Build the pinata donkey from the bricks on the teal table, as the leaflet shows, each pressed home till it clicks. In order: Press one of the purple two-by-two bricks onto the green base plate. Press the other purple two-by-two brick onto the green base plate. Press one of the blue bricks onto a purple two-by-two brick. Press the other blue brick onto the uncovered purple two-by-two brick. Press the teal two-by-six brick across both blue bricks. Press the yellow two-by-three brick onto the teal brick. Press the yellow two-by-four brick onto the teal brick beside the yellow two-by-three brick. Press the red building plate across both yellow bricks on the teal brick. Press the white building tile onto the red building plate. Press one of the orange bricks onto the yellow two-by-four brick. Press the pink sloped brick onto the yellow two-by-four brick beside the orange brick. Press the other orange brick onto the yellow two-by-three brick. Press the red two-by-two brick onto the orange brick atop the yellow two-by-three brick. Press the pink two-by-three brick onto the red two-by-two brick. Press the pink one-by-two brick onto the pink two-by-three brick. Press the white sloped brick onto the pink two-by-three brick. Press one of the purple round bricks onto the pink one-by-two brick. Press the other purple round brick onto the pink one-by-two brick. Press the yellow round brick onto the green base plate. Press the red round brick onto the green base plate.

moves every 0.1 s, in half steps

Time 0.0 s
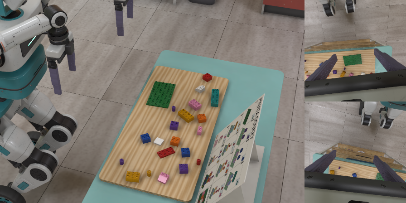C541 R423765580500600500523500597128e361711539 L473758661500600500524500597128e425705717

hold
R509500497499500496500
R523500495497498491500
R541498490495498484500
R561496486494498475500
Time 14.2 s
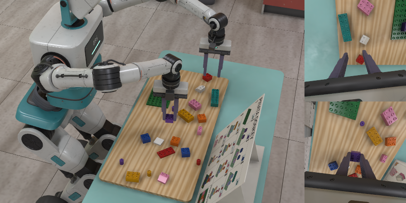C541 R517820592500600500599500488030e466729540 L568818656499600500401499515049e510739704

R475502622502510501500e534484570 L555512505
R475504620500510500500 L531516502
R476504618501510498500 L515510501
R478508613503508499500 L506504500
R482512595502508501500
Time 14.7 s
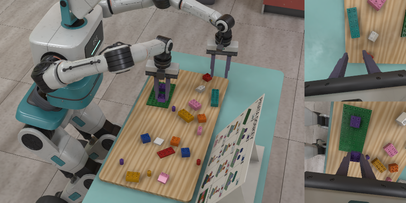C541 R511821621500600500598500480030e474727561 L574820657500600500401500514049e511744697

R486516575502506501500
R490520549
R496522524503502499500
R500518506
R499512502500500500500
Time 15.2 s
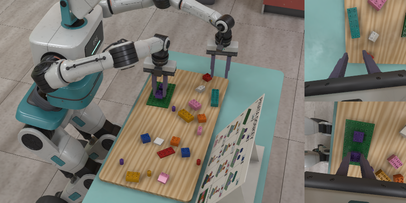C541 R508826632500600501597500476030e477729570 L574820657500600500401500514049e511744697

R500506500
R500504500
hold
hold
hold
R500504500
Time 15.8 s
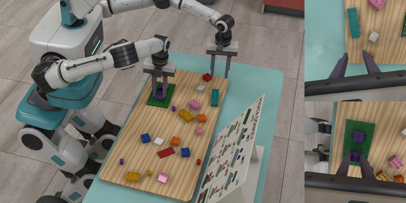C541 R508827633500600501597500477030e478730570 L574820657500600500401500514049e511744697

R500508500
R500508500
R500506500
R500504500
R500506500
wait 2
R500502500
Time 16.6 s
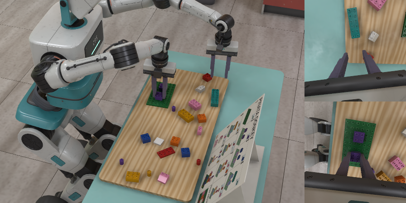C541 R508828633500600501597500477030e478731571 L574820657500600500401500514049e511744697

R500498500500502500500
hold
R502498501
R503500499
R500504500
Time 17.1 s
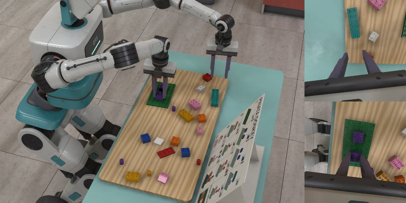C541 R509828633500600501597500476030e478730571 L574820657500600500401500514049e511744697

R500506500e499498504
R500506500e499498504
Re500500500
hold
hold
hold
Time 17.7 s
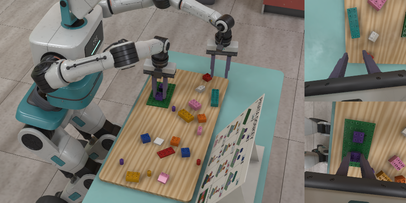C541 R509829633500600501597500476030e478730571 L574820657500600500401500514049e511744697

R499510497
R497516497
R497522497
R496522494
R496524494499500502500
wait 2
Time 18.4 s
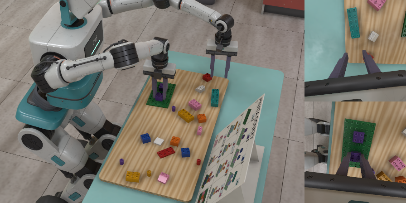C541 R509829633501600501597500476030e478731571 L574820657500600500401500514049e511744697

R497512497
R498502499
R498498499
R498498499499500502510
hold
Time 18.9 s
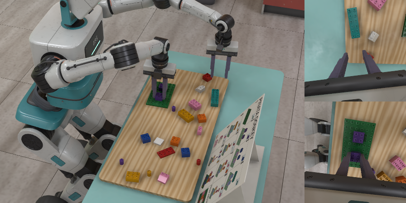C541 R508829632500600501597500476030e478731571 L574820657500600500401500514049e511744697

hold
R500500500
hold
hold
R500498500
R500486494500504500500
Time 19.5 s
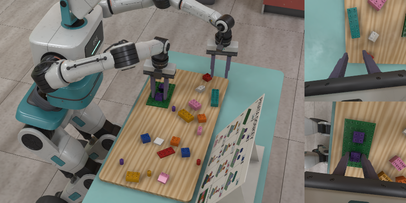C541 R508829632500600501597500476040e478731571 L574820657500600500401500514049e511744697

R495472482500508500500
R487474449500522500500
R479482415500538500509e466462436
R474490393500548500500
R470494385499552502500
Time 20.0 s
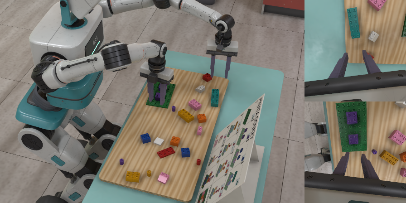C541 R505824616501600501587500451040e471722557 L574820657500600500401500514049e511744697

R471498383497554501500
R471498383497554501500
R472500388499552502500e439506411
R474502393499548502500e441534403
R478502407497540501500e447548411
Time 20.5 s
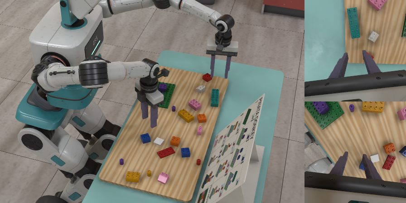C541 R497823585500600501554501416049e454723532 L574820657500600500401500514049e511744697

R480502426497534501500e453546430
R486506447497524501500e466534455
R492508466497514501500e481522475
R497506484e493512489
R499504496500502500500
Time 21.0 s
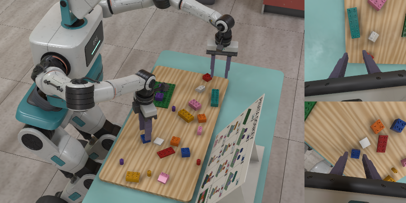C541 R494825572500600500536500407049e446731520 L574820657500600500401500514049e511744697

hold
hold
hold
R500514500
R500528500
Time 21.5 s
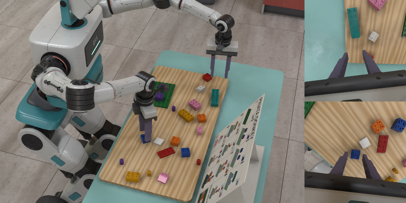C541 R494827572500600501536501407049e447732520 L574820657500600500401500514049e511744697

R500530500
R500522500
R500512500
R500504500
hold
R500500500500500500471
hold
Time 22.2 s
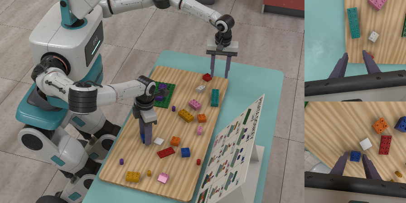C541 R494831572500600500536500407049e448734520 L574820657500600500401500514049e511744697

hold
hold
hold
hold
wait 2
R502484507500502500500
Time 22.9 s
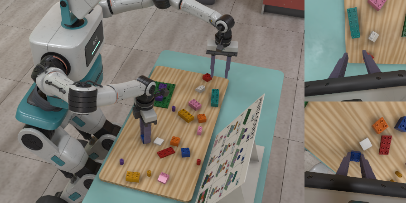C541 R494831572500600500536500407030e448734520 L574820657500600500401500514049e511744697

R505470518500506500500
R513470551498514499500
R521476583500524500500e556470560
R527482605500530500500
R530484615500532500500
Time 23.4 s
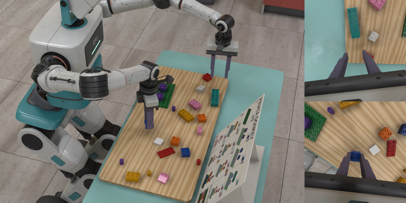C541 R498824588500600500519500402030e458728532 L574820657500600500401500514049e511744697

R529486617500532500500
R529488617503534499500
R528490614503534499500
R525490609501530498500e538494597
R522492593501526498500e526496587
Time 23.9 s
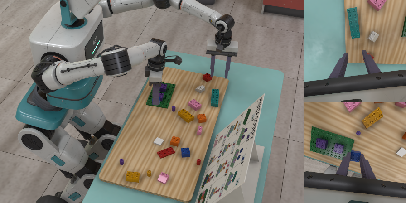C541 R505821620499600499489499401030e473726558 L574820657500600500401500514049e511744697

R520496574503522499500e518500567
R515500551503514499500e513504544
R508504532501508498500
R503506516500504500500
R501506504500502500500
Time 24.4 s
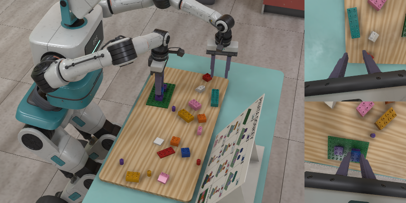C541 R508821633500600500476500403030e476727571 L574820657500600500401500514049e511744697

R500506500
R501504498
hold
R501502498
hold
